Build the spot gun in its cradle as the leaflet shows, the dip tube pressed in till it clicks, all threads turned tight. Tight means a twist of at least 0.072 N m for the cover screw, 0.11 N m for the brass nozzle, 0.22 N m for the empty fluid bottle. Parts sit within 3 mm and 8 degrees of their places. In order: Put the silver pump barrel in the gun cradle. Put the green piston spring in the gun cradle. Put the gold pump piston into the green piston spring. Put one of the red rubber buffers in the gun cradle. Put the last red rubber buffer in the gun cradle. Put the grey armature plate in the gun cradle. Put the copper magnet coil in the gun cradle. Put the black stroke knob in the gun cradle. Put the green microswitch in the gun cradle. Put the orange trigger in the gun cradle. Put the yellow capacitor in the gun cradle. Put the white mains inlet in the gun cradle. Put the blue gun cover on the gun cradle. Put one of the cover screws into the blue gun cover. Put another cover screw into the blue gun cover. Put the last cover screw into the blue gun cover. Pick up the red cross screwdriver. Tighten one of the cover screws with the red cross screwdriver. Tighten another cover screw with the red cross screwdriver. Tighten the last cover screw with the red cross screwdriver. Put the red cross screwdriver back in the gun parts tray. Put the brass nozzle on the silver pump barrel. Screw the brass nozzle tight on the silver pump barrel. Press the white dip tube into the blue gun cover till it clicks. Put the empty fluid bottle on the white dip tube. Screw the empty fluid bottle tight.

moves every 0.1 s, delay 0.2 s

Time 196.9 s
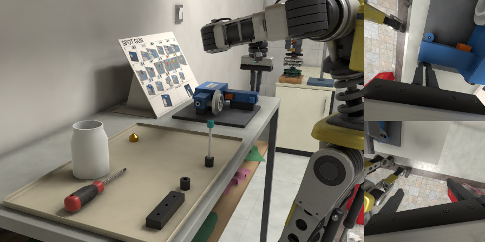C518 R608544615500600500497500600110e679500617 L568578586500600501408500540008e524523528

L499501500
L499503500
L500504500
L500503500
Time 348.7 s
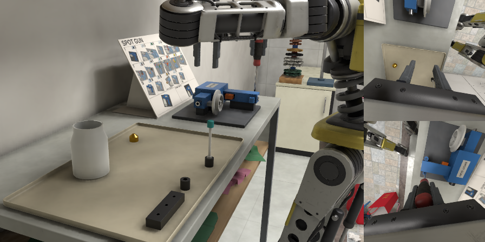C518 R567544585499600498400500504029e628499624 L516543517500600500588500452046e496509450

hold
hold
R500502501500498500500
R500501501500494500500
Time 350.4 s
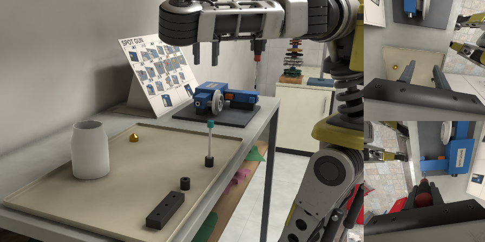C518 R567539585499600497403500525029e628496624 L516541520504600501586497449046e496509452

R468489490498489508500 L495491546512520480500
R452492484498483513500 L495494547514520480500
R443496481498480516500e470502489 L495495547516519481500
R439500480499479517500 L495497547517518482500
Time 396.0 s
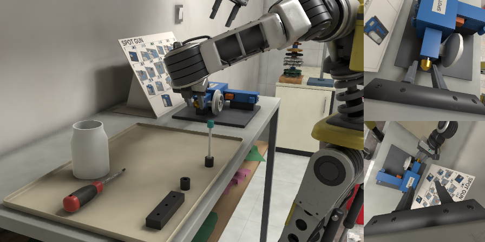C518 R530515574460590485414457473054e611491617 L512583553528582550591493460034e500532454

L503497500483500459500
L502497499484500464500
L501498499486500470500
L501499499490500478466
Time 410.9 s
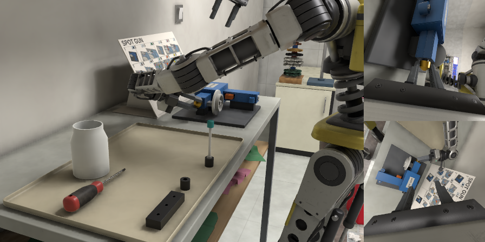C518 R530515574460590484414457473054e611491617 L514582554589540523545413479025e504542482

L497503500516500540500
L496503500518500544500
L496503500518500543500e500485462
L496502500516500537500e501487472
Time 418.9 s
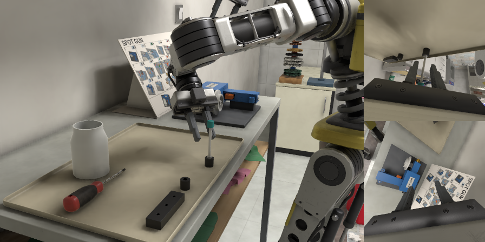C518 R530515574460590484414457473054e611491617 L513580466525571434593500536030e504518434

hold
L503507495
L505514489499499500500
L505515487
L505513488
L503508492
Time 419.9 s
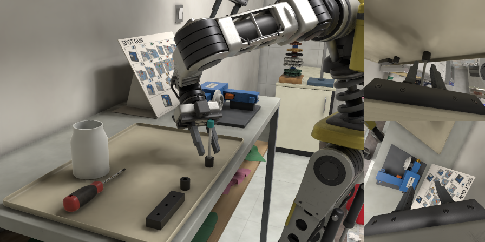C518 R530515574460590484414457473054e611491617 L515586460526570434593500536030e506518431

L500500501500500500470
hold
hold
hold
hold
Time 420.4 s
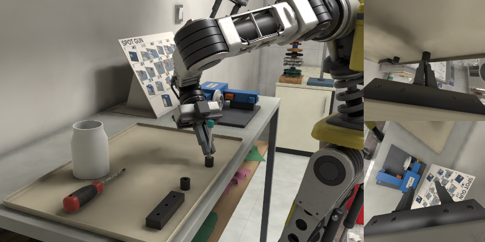C518 R530515574460590484414457473054e611491617 L515587460526570434593500536005e506518431

hold
L500489500
L501479500501500501500
L502479504501500503500
L503483512502499506500
L506483528506498513500
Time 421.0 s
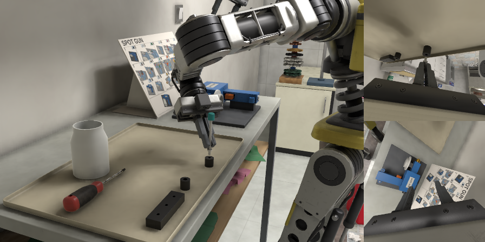C518 R530515574460590484414457473054e611491617 L516581460525571435593501536005e507516429

L510483544510496520500
L513484554514494525500
L514486560517492527500e479502542
L515488562519491526500e477493555
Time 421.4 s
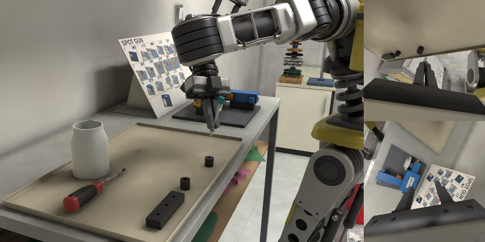C518 R530515574460590484414457473054e611491617 L519573475509583444589518541005e504517433

L515489563520491525500e478484564
L515491563522490524500e484477571
L515492563523490522500e492469576
L515495563525491520500e503466577
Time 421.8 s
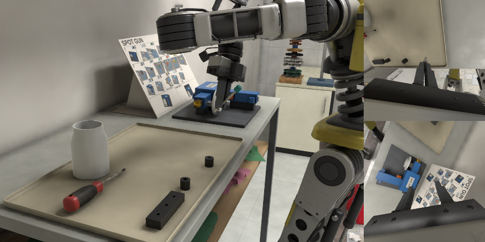C518 R530515574460590485414457473054e611491616 L526568502479593470571536560005e495515457

L515498563526491519500e515463579
L515503563527491518500e524471577
L515509563528492516500e533487572
L515520558527494513500e533511560
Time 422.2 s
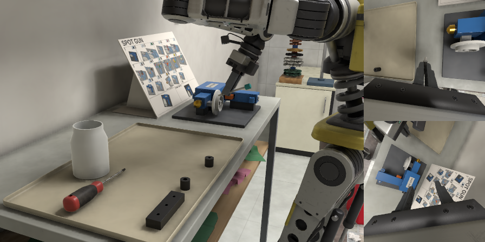C518 R530515574460590485414457473054e611491616 L533566530452588500551528581005e497500492

L513529548524496510500e529526546
L508529529516498506500
L504523512507499502500
L501516503502499500500
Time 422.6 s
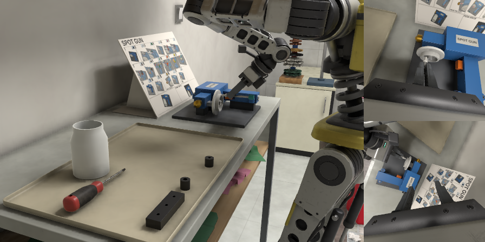C518 R530515574460590484414457473054e611491617 L539574551437574524541506591005e511502519

L500510502
L500506501500500500500
hold
hold
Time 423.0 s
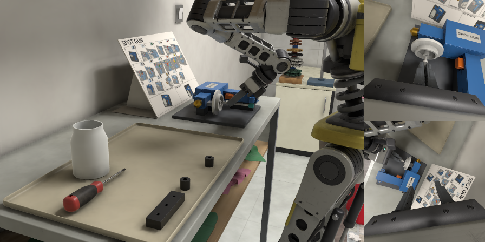C518 R530515574460590484414457473054e611491617 L540582555435571528540500592005e514508522

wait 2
L498500500
L496500500501501500500
L496500501
L496500502
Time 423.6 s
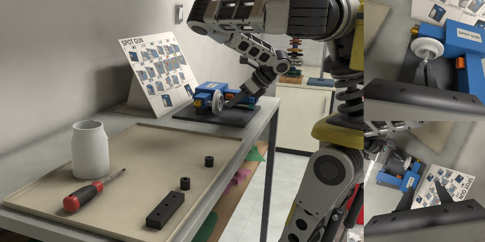C518 R530515574460590484414457473054e611491617 L539582555435571528540500592005e514509522

L496500502
L497500501
L498500501
hold
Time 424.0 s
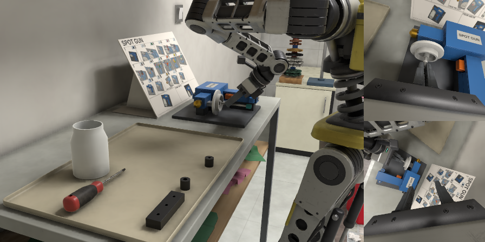C518 R530515574460590484414457473054e611491617 L538582555436571529541500591005e513508521

hold
hold
L499500500
L498500501
L497500501
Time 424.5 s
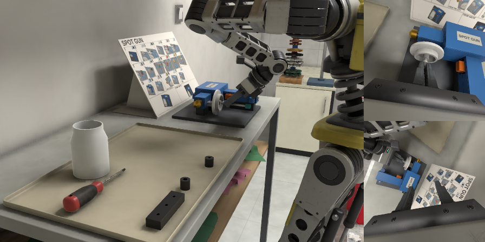C518 R530515574460590484414457473054e611491617 L537582556436571529541499591005e513508520

L497500501
L497500501
L497500501
hold
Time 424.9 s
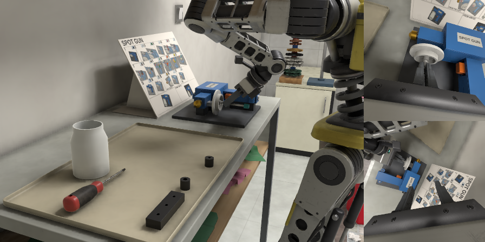C518 R530515574460590484414457473054e611491617 L536582556436571529541499591005e512507520

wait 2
L496501502
L495501502
L494502503
L493503503
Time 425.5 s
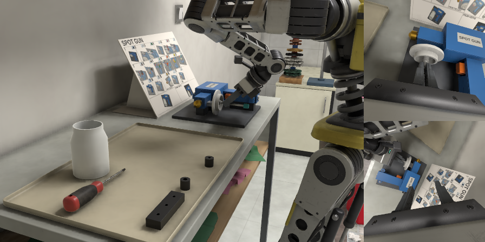C518 R531515574460590484414457473054e611491617 L536582556436571529541500591005e512507519

L491504504
L490505504
L489505505
L488506505500499501500e500498500
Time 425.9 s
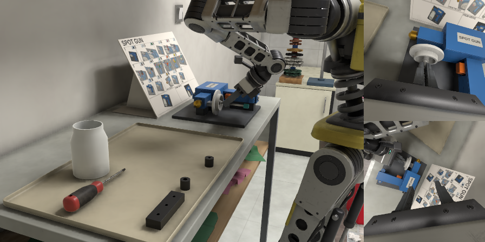C518 R531515574460590485414457473054e611491617 L536582556436571529541500591005e512507519

hold
L487506505
hold
hold
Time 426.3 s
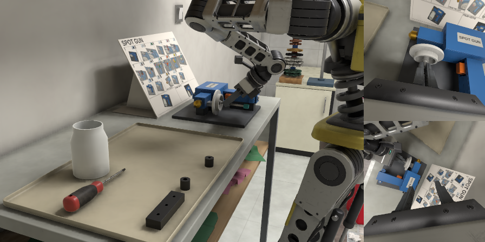C518 R531515574460590485414457473054e611491617 L536582556436571529541500591005e512507520

L487507505
L487508505
hold
hold
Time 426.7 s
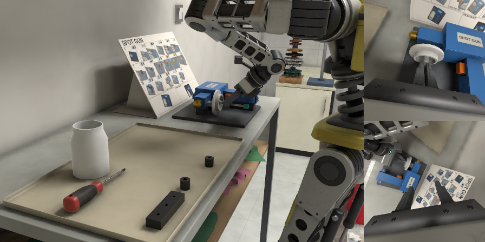C518 R531515574460590485414457473054e611491617 L536582556436571529541500591005e512507520

L488507505
L488505505
L488504505
hold
hold
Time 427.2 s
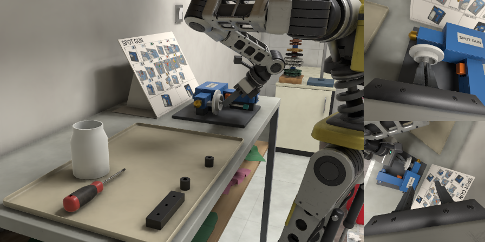C518 R531515574460590485414457473054e611491617 L535582556436571529541500591005e512507519

L488506505
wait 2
L491504504
L493503503
L495502502
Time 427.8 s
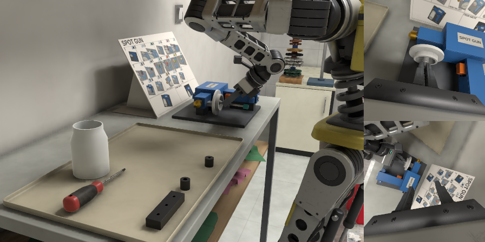C518 R531515574460590485414457473054e611491617 L535582556436571529541500591005e512507519

L497501501
L499500500
L500499500
L501499500
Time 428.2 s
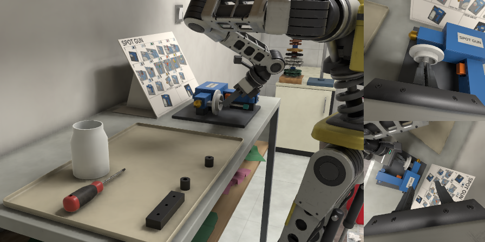C518 R530515574460590484414457473054e611491617 L535582556436571529541500591005e512507519

L501499499
L502499499
hold
hold
L501499499
L500499500501500501515
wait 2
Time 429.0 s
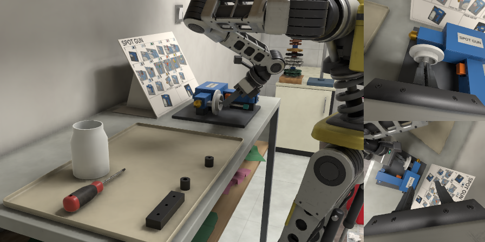C518 R530515574460590484414457473054e611491616 L535582556436571529541500591005e512507519

hold
hold
hold
R505498502499504498500 L507492497
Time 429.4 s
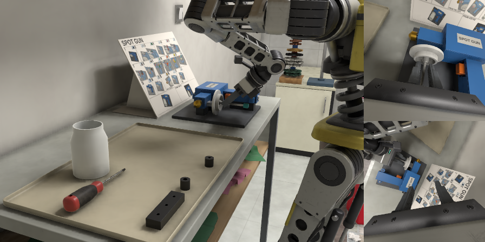C518 R530515574460590484414457473054e611491616 L536582556435570529541499591020e512507520

R513497506498508496500 L514485494
R524500510496514494500 L518481492e507492507
R532505514494521491500 L516482492499500500500
R537509517494525489500 L505485489495502502500
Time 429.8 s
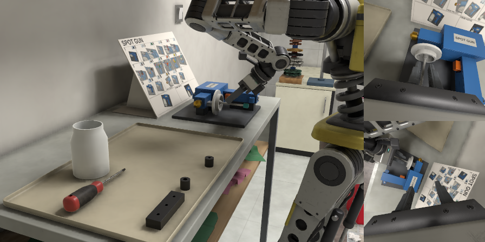C518 R534515576462592486410460482054e612491617 L539578555435570530541499591020e513506521

R540512517494527489500e530499511 L490489484490503504540
R541515517495527489500 L476493475483506506540
R541517518496528489500 L467495467476509507540
R541520518496528489500 L463497462472510507540
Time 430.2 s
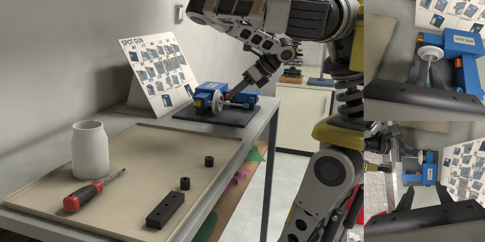C518 R551519583472595490406474521054e624491622 L539571548433571524544511589041e513502521

R541521517497528490500 L462498460470509506540e486477474
R541523518498529490500 L462498460470509504513e488477472
R541525518499529490500 L462498461470510503500e489480471
R540529517500528491500 L461499461470509502500e491483472
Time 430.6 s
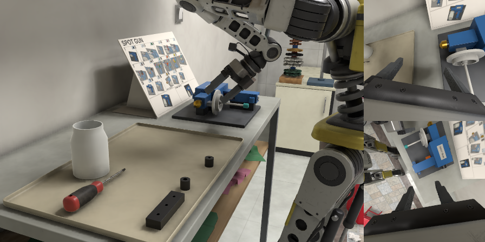C518 R570528590483598494421490560054e638494625 L522570532428570505553550568107e506493510

R539535517500528491500 L462500460470509500500e493484472
R535540516501525492500 L463500460469509498500e491491468
R529541513501520494500 L462499461469508497500e487504460
R518535507501513497500 L462500461470508496500e486512454
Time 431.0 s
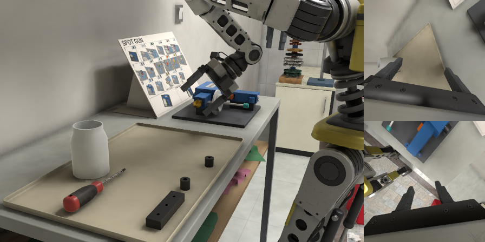C518 R587542598495600498453499588054e654499625 L505570514426566484560574530107e502484497

R509527503501506498500 L462501460470508494500e490515454
R503514501 L463501460470507493500e493516455
R500504501 L463501461470507492500e496518457
R500500500500500500500 L463502461470506490500e499519461
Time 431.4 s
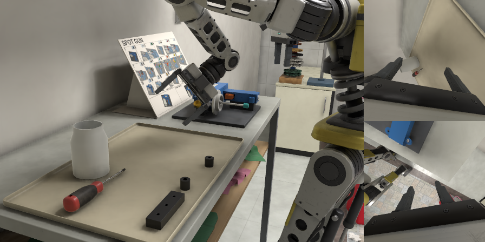C518 R595556601500600500469500595054e663504624 L488570497428559463567574488107e496488477

L463502461471505489500e501516465
L464502462471505488500e502513472
L464503462471504487500e502513480
L464505463472503485500e502513486
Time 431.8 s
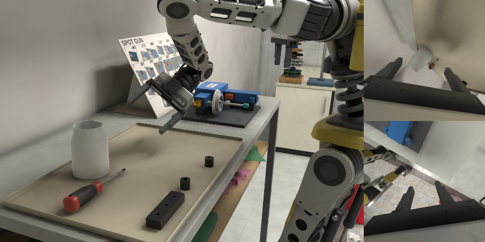C518 R595556601500600500469500595054e663505624 L473571482432551447573553457107e495495459

L465507465475502485500e501512492
L474508474481502488500e500511497
L484508485488501493500e499511500
L491506493494501496500e500510499
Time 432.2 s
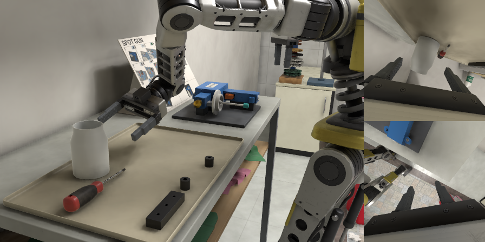C518 R595556601500600500469500595054e663505624 L456573463440537429578511439107e496501452

L495503497498501498500e501505496
L498501499499501499500e501505495
Le501503496
L500501500
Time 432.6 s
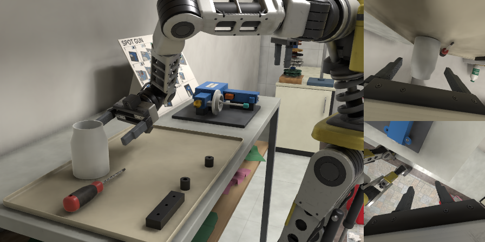C518 R595556601500600500469500595054e663505624 L452576460441534427578500437107e496505451

hold
hold
hold
L495504494e501505495
Re500502501 L489507487e503509490
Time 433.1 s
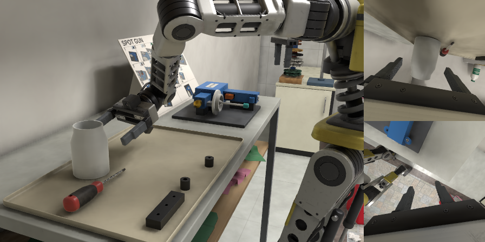C518 R595556601500600500469500595054e663505624 L452576460441534427578500437107e496506451

L486509482e505510486
Re500496500 L486509481500499500500e505510487
L487508482e504508490
L488506486e504508492
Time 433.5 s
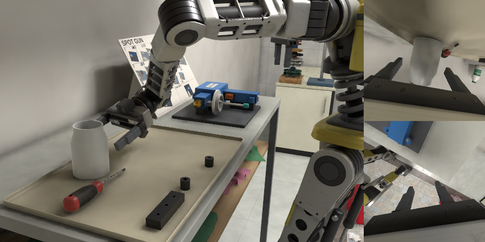C518 R595556601500600500469500595054e663505624 L449578456441534427578500437107e497509447

L493504491e503507494
L497502495e502503496
hold
hold
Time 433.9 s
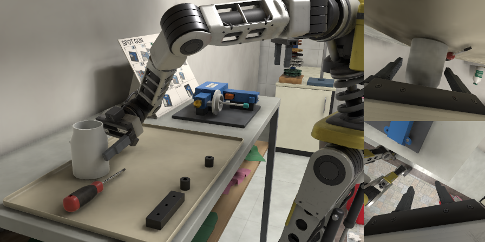C518 R595556601500600500469500595054e663504624 L443581449442534426578500438107e499512443

hold
L500500500500500500473
hold
hold
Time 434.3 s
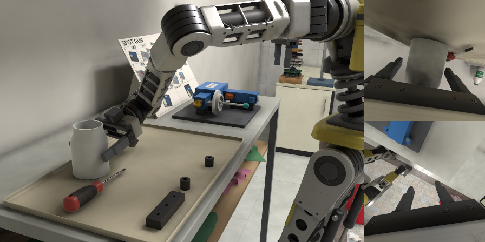C518 R595556601500600500469500595054e663504624 L443581449441534427578500438107e499513443

hold
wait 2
L501489501
L505477503500501498500e508495482
R500500500 L517470511502501491500
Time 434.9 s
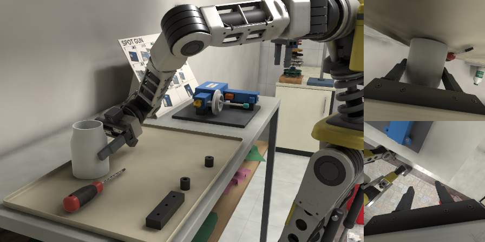C518 R595556601500600500469500595054e663504624 L443581449441534427578500438082e499513443

L531470521504502482500
L541472531506504477500
L548475535507505474500
Re500500499 L551479536508507473500e501489497
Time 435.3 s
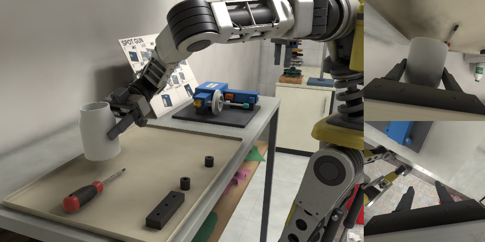C518 R595556601500600500469500595054e663504624 L451570454445545429576491436082e503509435

L552482537508509472500e499489503
L553483539509510472500e497490506
L554484540511511473500e496491508
L555486540513512474500
